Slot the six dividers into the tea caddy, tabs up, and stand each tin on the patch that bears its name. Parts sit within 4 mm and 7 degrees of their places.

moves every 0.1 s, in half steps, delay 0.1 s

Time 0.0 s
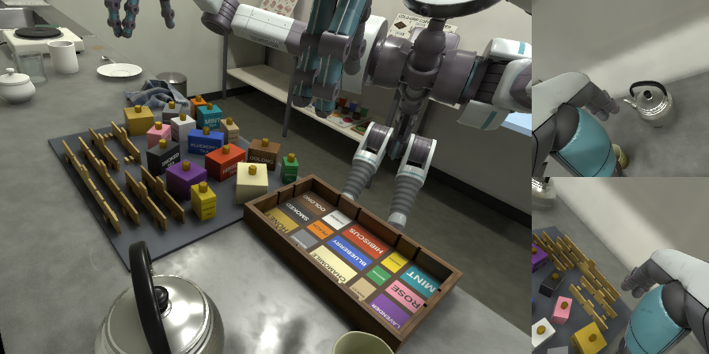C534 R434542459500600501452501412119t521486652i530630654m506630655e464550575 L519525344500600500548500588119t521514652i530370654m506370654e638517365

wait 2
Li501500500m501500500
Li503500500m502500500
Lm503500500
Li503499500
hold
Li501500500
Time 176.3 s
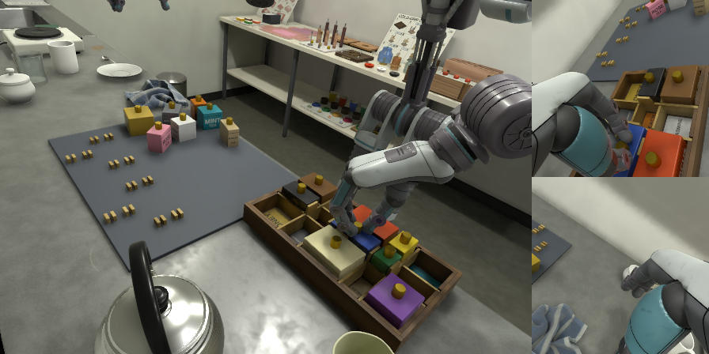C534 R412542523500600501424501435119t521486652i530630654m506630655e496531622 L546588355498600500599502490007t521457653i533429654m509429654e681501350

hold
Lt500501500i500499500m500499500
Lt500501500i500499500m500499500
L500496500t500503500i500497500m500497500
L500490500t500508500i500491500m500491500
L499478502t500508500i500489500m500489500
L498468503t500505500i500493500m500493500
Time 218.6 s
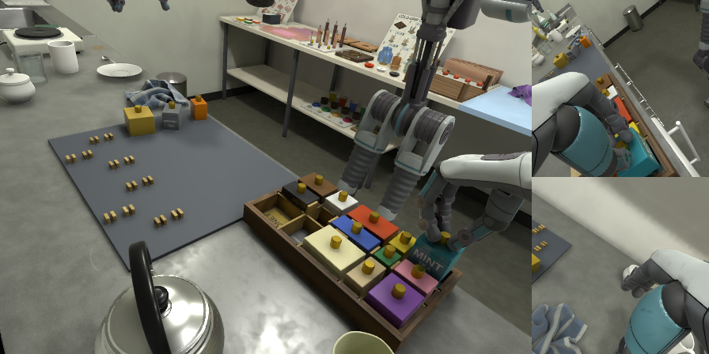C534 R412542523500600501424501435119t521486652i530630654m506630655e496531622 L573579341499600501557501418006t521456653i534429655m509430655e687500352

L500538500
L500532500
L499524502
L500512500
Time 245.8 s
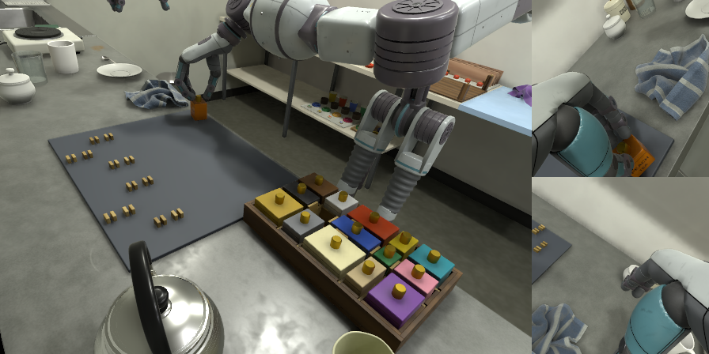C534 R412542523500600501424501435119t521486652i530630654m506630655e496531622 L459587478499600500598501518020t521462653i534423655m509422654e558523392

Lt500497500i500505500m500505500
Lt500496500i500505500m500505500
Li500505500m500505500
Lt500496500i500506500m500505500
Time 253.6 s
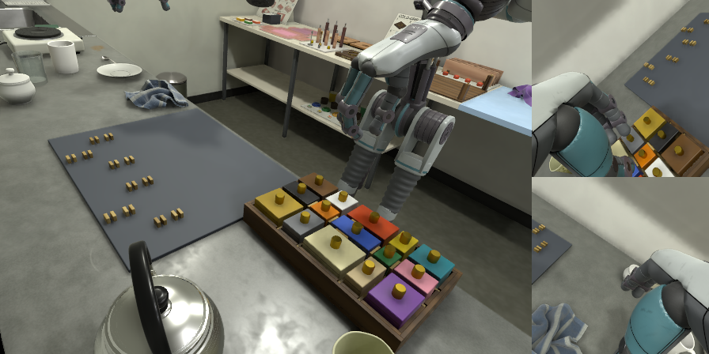C534 R412542523500600501424501435119t521486652i530630654m506630655e496531622 L544553377496600497591505541028t521466653i534418655m509418654e679496350

L503494502
hold
hold
hold
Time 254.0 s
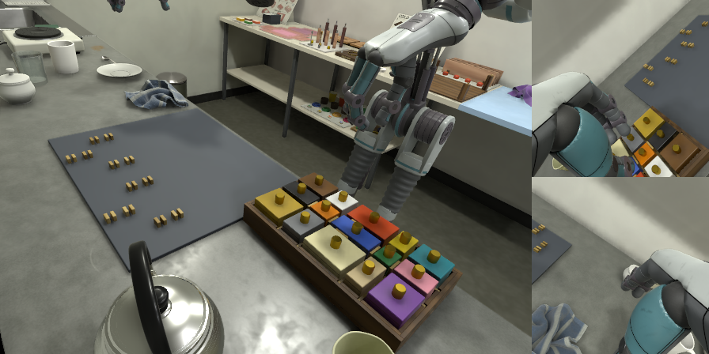C534 R412542523500600501424501435119t521486652i530630654m506630655e496531622 L546550379497600497591504541028t521466653i534418655m509418654e680496350

hold
hold
hold
hold
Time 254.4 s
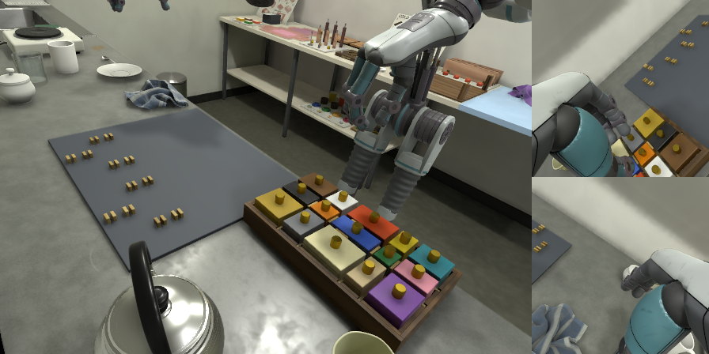C534 R412542523500600501424501435119t521486652i530630654m506630655e496531622 L546550379497600497591504541028t521466653i534418655m509418654e680495350

hold
hold
hold
hold
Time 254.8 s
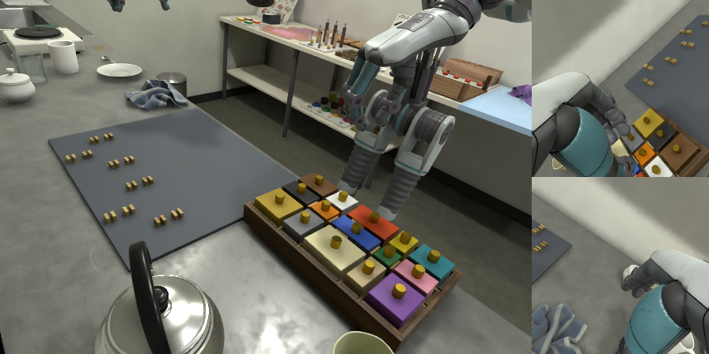C534 R412542523500600501424501435119t521486652i530630654m506630655e496531622 L546550378497600497591504541028t521466653i534418655m509418654e680496350

done
